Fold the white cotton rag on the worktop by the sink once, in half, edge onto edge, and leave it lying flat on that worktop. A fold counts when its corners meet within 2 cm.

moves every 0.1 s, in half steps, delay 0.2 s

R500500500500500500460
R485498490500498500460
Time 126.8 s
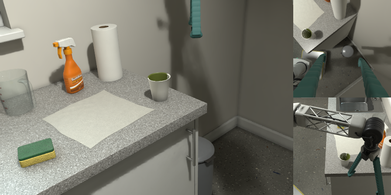C527 R546584561500600500511500599190e593484442

R464494474500492500460
R441490455500486500500
R424488444500482500500
R415488436499480501460
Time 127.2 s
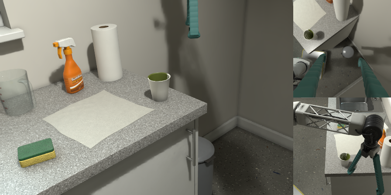C527 R541583558501600500507500600189e592483441

R411488434499478501460
R410490436497476503460
R410494436497474503460
R411496437497474503460
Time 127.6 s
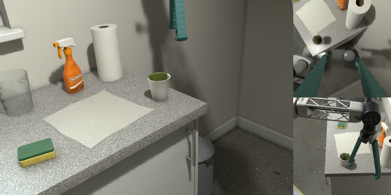C527 R523581545502600501492499600157e588482434

R410498439497474503460
R409502440496474504460
R407506442496474504460
R407510445497474503460
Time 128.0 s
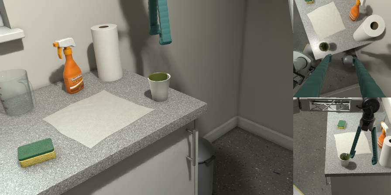C527 R504580532502600501473499596121e583482431

R407512445497474503460
R407516445497474503460
R408522447497474503460
R406530452497474503460
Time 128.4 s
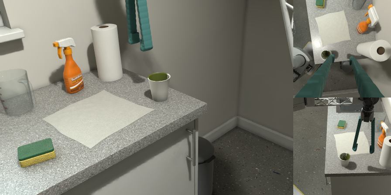C527 R484582519502600501455500589085e576483430

R407536455496476504464
R410544457498476506500
R414554464499478504500
R422562471497478503500
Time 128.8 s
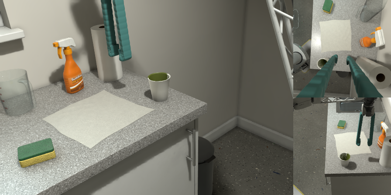C527 R464589509502600501439501579049e566486430

R427578480497480503500
R444576488499486504500
R461566495
R480542501
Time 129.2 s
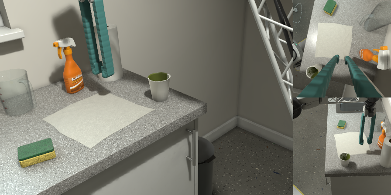C527 R447605503502600500427501568035e553491433

R492520501
hold
hold
hold
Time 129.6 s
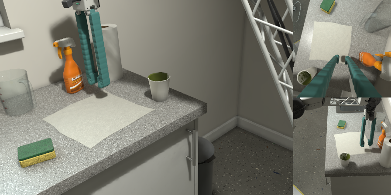C527 R444611503500600500427500568035e551492433

R502500504
R501506523
R500514543
R499532547499498499500
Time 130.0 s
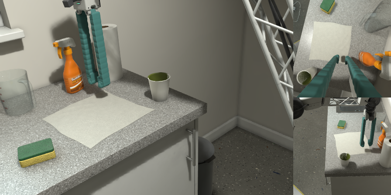C527 R444611504500600500427500568035e551492433

R500546540
R500550524
R499540510
R501512501
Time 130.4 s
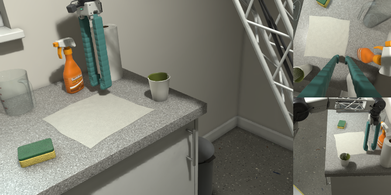C527 R444620513500600499426501568035e547495440

R500496500
R501494499
R500504500
R500504500
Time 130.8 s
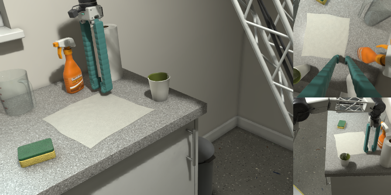C527 R444621513500600499426501568035e547495440

R500504500
R500504500
R500504500
hold
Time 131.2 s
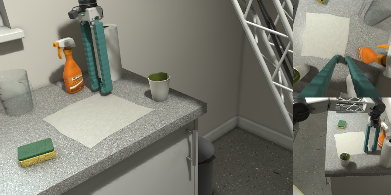C527 R444622514500600500426500568035e547495440

hold
R501500499
R501502499
R500502500
R500502500
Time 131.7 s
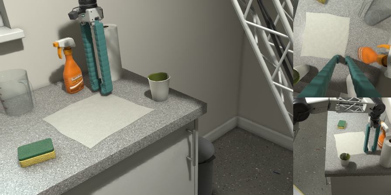C527 R444623513500600500426500568035e547495440

R500502500
R500502500
R500502500
R500502500
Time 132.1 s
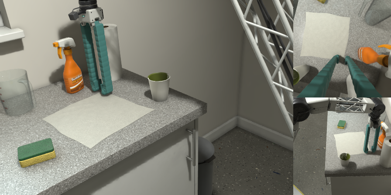C527 R444623514500600500426500568035e547495440

R500502500
R500502500
hold
hold
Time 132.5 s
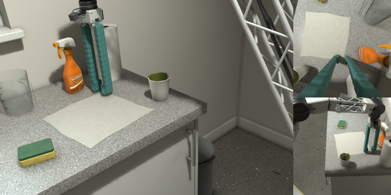C527 R444624514500600500426501568035e547495440

hold
R500502500
R500504500
hold
R500504500
hold
R500506500
hold
R500504500
R500504500501500501500
hold
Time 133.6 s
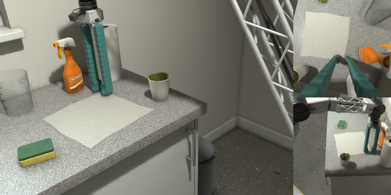C527 R444624514501600499426501568035e546496441

hold
R500504500500500500491
hold
R501504499501500501482
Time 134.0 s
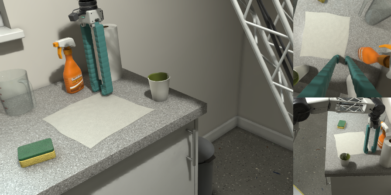C527 R444624514501600500426501568035e546496440

R503504497
R503506497501500501478
R501506499
R501506499500500500493
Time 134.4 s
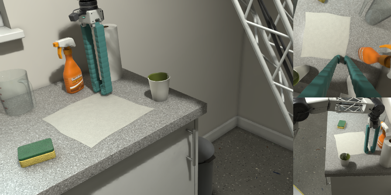C527 R444624513500600500426500568019e547495440

hold
R499504499500500500495
hold
hold
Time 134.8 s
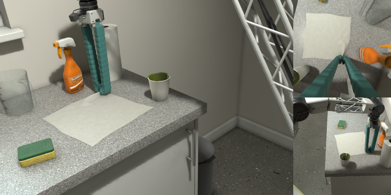C527 R445624513501600500427501568002e547495440

R500504500
hold
hold
R500502500
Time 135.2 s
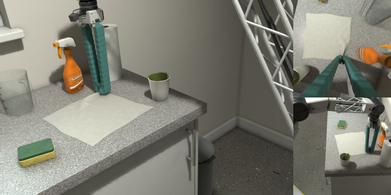C527 R445624513501600500427501568001e547495440

R501482499
R504458496
R513430485
R524414473
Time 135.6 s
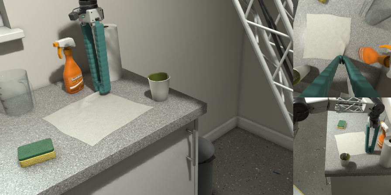C527 R445620513500600500427500568001e548494439

R536412457500500500500
R546422445
R557442433
R564460428
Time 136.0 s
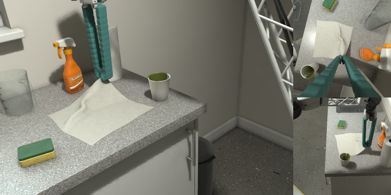C527 R452603504499600501426499568001e558488430

R571482426
R574502429
R564516439
R548522455
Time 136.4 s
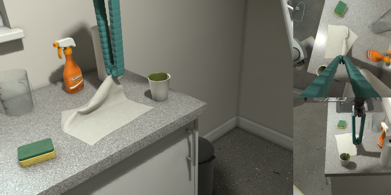C527 R465598491499600501427499568001e571483421

R527516476
R509506492499502499500
hold
hold
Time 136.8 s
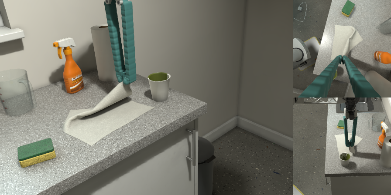C527 R473601483500600501427499568001e581480413

hold
hold
hold
hold
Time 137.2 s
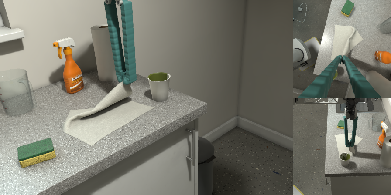C527 R473601483500600500427500568001e581480414

hold
hold
hold
hold
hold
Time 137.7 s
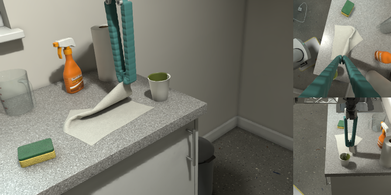C527 R473601483500600501427500568001e581480413

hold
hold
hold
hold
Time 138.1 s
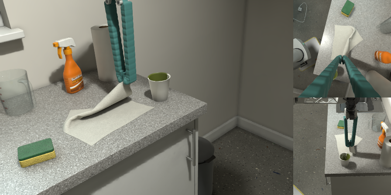C527 R473601483500600501427500568001e581480413

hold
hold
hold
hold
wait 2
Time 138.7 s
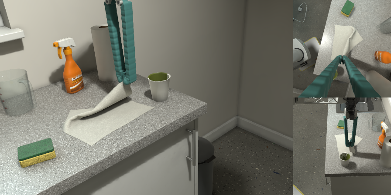C527 R473601483500600501427500568001e581480413

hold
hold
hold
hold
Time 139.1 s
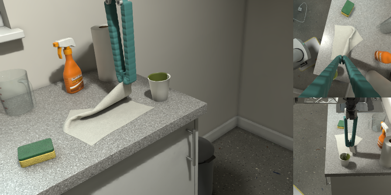C527 R473601483500600501427500568001e581480413

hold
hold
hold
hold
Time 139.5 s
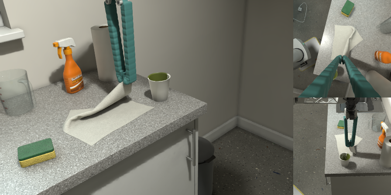C527 R473601483500600501427500568001e581480413

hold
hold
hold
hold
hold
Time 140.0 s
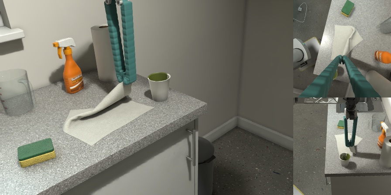C527 R473601483500600501427500568001e581480413

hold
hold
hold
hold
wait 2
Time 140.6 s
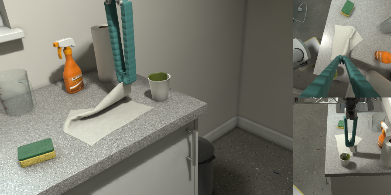C527 R473601483500600501427500568001e581480413

R521514495
R542532489
R554554487500498500500
R554570487
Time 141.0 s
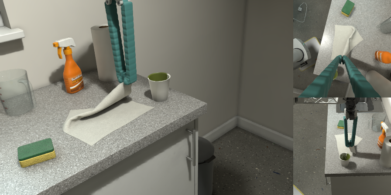C527 R476603482500600500427500568001e584479412

R543570490
R527560494
R513546498
R504530498500500500524
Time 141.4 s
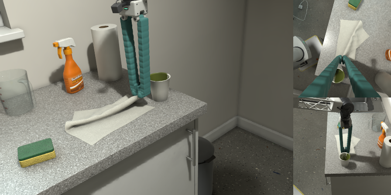C527 R486617480500600500426500568001e589478410

R501514499
hold
hold
hold
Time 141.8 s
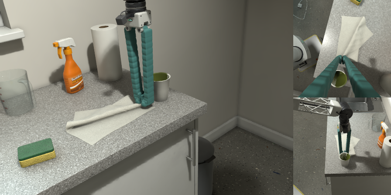C527 R487623479500600500426500568001e588478410

hold
hold
hold
hold
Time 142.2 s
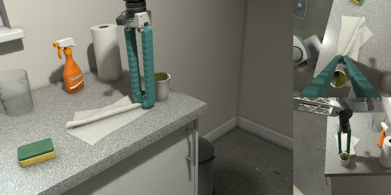C527 R487623479500600500426500568021e588478410

hold
R500474500
R497448500
R489438498
R473448495500500500507
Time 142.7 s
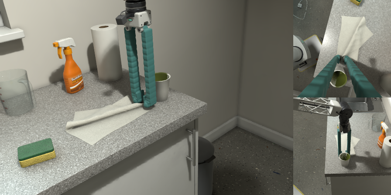C527 R487619480500600500426500568026e589478409

R448468486
R424488480499498499510
R405500477
R398502473
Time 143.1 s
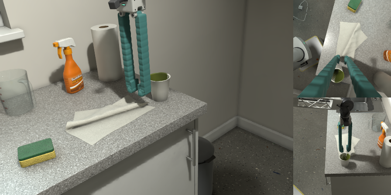C527 R481610478500600501427499568026e587478409

R395502471
R395502474
R395502474
R395504474
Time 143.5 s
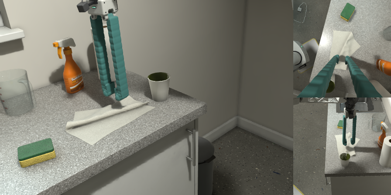C527 R457610472501600501426501567036e567483415

R395508474
R399512475
R414512480
R434510484
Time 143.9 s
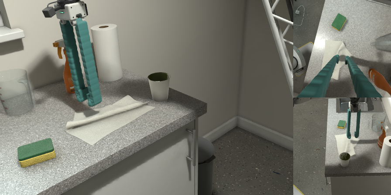C527 R435611466502600500426501567036e549489418

R465506491
hold
hold
R500498500
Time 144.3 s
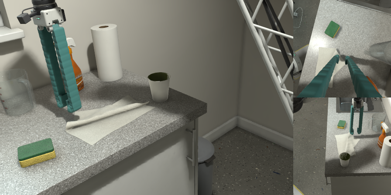C527 R424613464501600500426501567036e542492419

hold
R502502513
R508506534500496500500
R510518546500494500500
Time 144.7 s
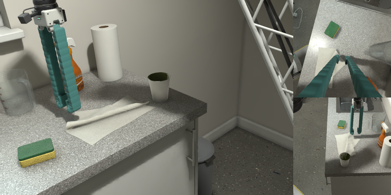C527 R424613464500600500426500567036e543492419

R509536548500492500500
R508544536500494500500
R505544521501496501500
R502534510
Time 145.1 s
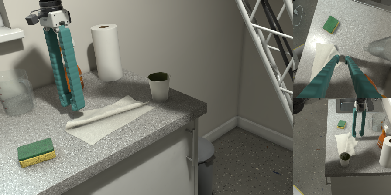C527 R425618473500600499423501564036e542493424

R500522503
R500510500
R500506500500500500500
hold
